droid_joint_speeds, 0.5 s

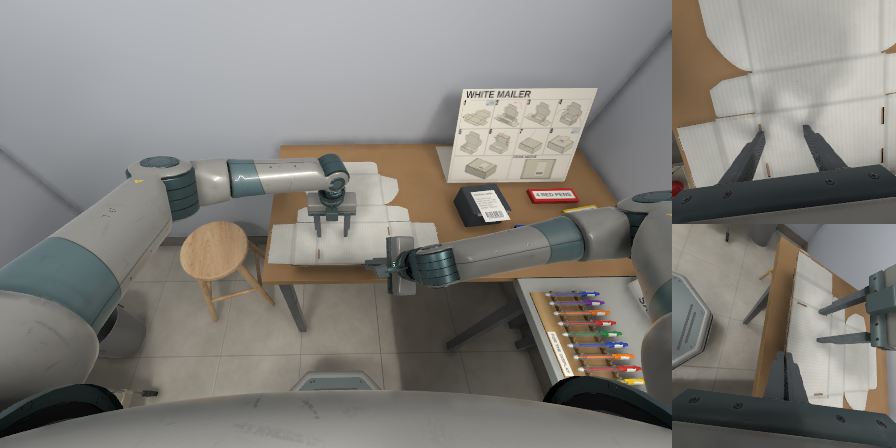R joints 62 43 -112 127 14 -55 15, 465 -101 831, 42 37 -83, 90 -1 44, 3. L joints 66 12 -97 77 68 -74 70, 595 3 795, 0 0 -100, 0 -100 0, 70. Torso joints 823. Base. Head -1 56. Camera 124 -2 1537, 56 -1 -83, -1 -100 0

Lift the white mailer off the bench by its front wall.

[0.33, -0.07, -0.12, -0.19, 0.80, 0.32, -0.25, 1.00, 0.00, 0.00, 0.00, 0.00, 0.00, 0.00, 0.00, 0.45, -0.001, 0.000, 0.000, 0.000, 0.00, 0.00]
